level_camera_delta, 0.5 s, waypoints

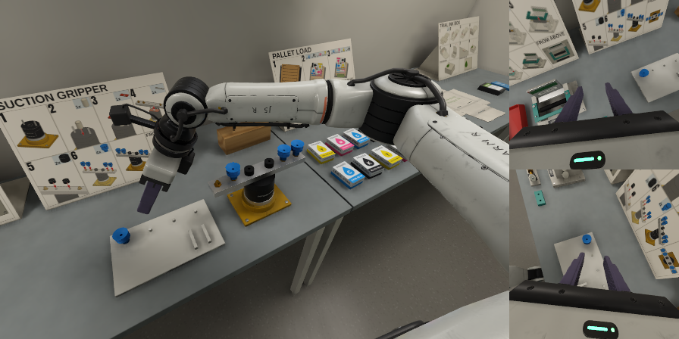R -231 380 310, -51 86 -1, -1 1 100, 47. L -513 306 144, -14 84 53, 97 0 24, 55. Base. Camera 518, 0 69 72, 100 0 0

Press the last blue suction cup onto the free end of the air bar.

R411556467500490501500 L500500500500500500500 B500500500
